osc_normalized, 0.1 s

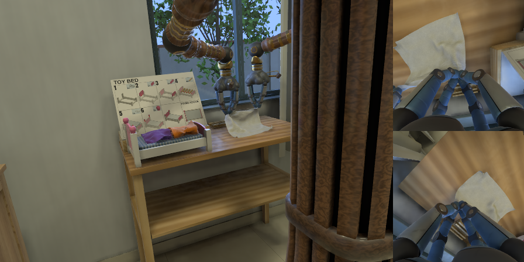R 772 -316 880, 0 0 -100, -11 99 0, 1, tips 0 -7 180, 10 1 183, 0 13 182, -12 -1 179. L 773 -130 869, 0 0 -100, -50 87 0, 4, tips 0 10 179, 10 2 178, 0 -13 179, -13 -2 180. Base. Camera -446 514 1144, 90 -34 -26, -37 -92 -8

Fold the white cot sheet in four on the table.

[0.000, 0.000, 0.000, 0.000, 0.000, 0.000, 1.00, 0.000, 0.000, 0.000, 0.000, 0.000, 0.000, 0.000, 0.000, 0.000, 0.000, 0.000, 0.000, 0.006, -0.004, -0.003, 0.000, 0.000, 0.000, 1.00, 0.000, 0.000, 0.000, 0.000, 0.000, 0.000, 0.000, 0.000, 0.000, 0.000, 0.000, 0.000, 0.000, 0.000, 0.000]
